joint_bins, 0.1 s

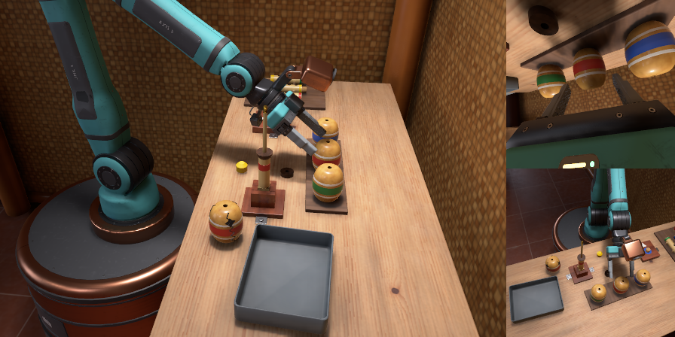R joints 30 -15 136 0 5 0, 553 -282 89, 70 -40 -59, 50 87 0, 78. Camera 280 -1140 616, 12 82 -56, 99 -15 0

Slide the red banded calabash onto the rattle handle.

128 132 128 127 124 129 181
